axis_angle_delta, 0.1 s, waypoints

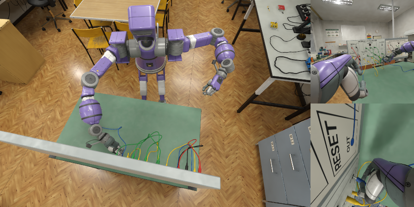R 735 -155 132, 61 80 0, -1 1 -100, 0, tips 18 35 106, 18 55 108, 7 45 62, -10 44 55. L 376 343 233, 22 -63 -75, -88 20 -42, 10, tips 18 -29 106, 18 -64 108, 7 -43 74, -10 -40 66. Base. Camera 886 68 1018, -49 -3 -87, 1 100 -4

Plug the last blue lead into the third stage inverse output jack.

right position: -0.1 0.0 0.0; rotation: -0.02 0.87 -0.50 0.4; gripper: 0.0; thumb: 0.2 1.1 -0.6; index: 0.3 -1.2 -0.8; middle: 0.0 0.0 0.0; ring: 0.0 0.0 0.0
left position: 0.0 0.0 0.0; gripper: 1.0; thumb: 0.0 0.0 0.1; index: 0.0 0.0 0.0; middle: 0.0 0.0 0.0; ring: 0.0 0.0 0.0
base: 0.0 0.0 0.0
